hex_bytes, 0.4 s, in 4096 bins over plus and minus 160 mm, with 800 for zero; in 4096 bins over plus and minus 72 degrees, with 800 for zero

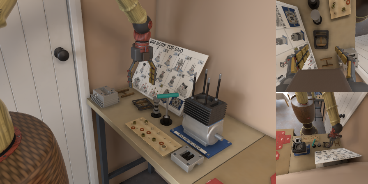R 18 444 1007, 0 100 -1, -91 0 -42, 101. Base. Camera 562, 0 44 90, 100 0 0

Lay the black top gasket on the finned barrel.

8007F8B4F8028068253BD800800800
